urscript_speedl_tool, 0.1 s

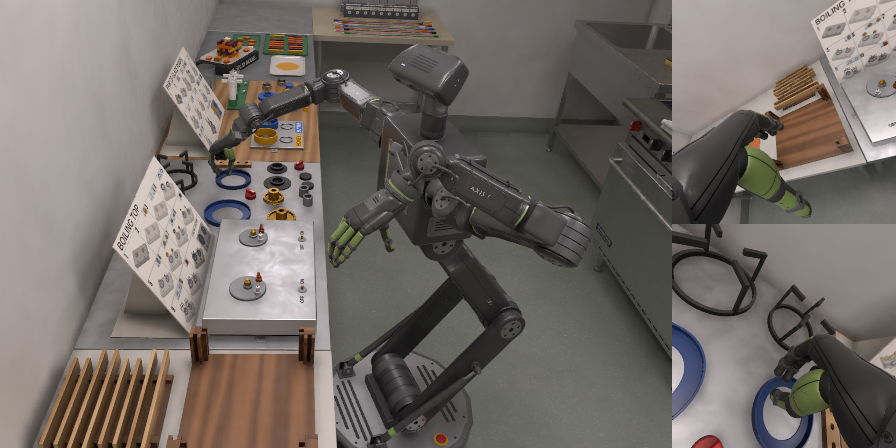R -315 995 1796, 5 100 -1, -99 5 16, 16, tips 15 31 124, 23 63 125, 6 62 125, -10 40 66, -22 39 60. L 88 706 983, 0 100 0, 96 0 29, 96, tips 15 12 123, 21 -106 124, 4 -106 125, -13 -107 122, -28 -104 102. Base. Camera 1060, 3 55 83, 100 -5 0

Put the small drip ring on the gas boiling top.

speedl(in_tool([-0.156, 0.126, 0.057, 0.01, 0.01, 0.47]), a=5) # right
rq_move(213) # right
set_thumb([0.000, 0.000, 0.000]) # right
set_index([0.000, 0.000, 0.000]) # right
set_middle([0.000, 0.000, 0.000]) # right
set_ring([0.000, 0.000, 0.000]) # right
set_little([0.000, 0.000, 0.000]) # right
speedl(in_tool([0.000, 0.000, 0.000, 0.00, 0.00, 0.00]), a=5) # left
rq_move(0) # left
set_thumb([0.000, 0.000, 0.000]) # left
set_index([0.000, 0.000, 0.000]) # left
set_middle([0.000, 0.000, 0.000]) # left
set_ring([0.000, 0.000, 0.000]) # left
set_little([0.000, 0.000, 0.000]) # left
set_base([0.000, 0.000, 0.00])
